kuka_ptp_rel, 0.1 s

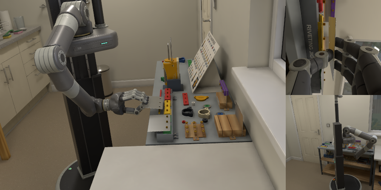R joints 33 102 6 119 -58 -102 -10, 342 196 853, 52 86 3, -2 -3 100, 0, tips 0 -10 175, 30 7 177, 0 8 177, -30 9 177. Torso joints 897. Base. Camera 1553 -346 1457, -84 37 -39, 44 89 -10

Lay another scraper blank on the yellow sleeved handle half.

PTP_REL {A1 -0.26, A2 0.22, A3 0.56, A4 -0.34, A5 0.25, A6 0.42, A7 0.16}
GRIP(0.6)
